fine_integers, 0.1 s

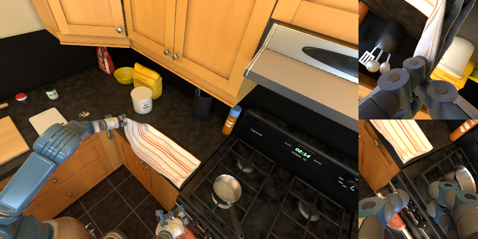R 465 -201 1077, 77 28 -57, 61 -59 53, 24, tips 0 -24 116, 15 23 118, -15 23 118. L 607 342 1114, 93 -3 -38, -19 83 -53, 0, tips 0 -1 112, 24 4 113, -23 -1 116. Camera 296 -293 1870, 53 41 -74, 67 -74 8
46541,-20142,107652,22970,13247,13605,2375,0,-2363,11599,1519,2250,11757,-1511,2294,11761,60743,34243,111390,-5640,18984,-4172,0,0,-121,11250,2401,350,11270,-2305,-85,11555

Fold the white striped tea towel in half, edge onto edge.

46533,-20154,107642,22972,13249,13609,2378,0,-2355,11601,1446,2310,11731,-1520,2282,11764,60843,31740,112942,-4427,18667,-3457,0,0,-1417,10104,1533,1021,10807,-1564,1073,10773
